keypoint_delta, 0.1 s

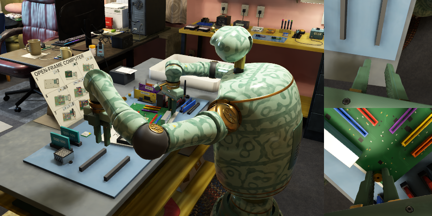R 61 726 1472, 0 100 0, -61 0 79, 15. L -189 593 959, 1 100 0, 85 0 -52, 26. Base. Camera 1595, 1 44 90, 100 -2 0

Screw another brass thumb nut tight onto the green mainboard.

R499500500508499491496500506 L500500500 B500500500
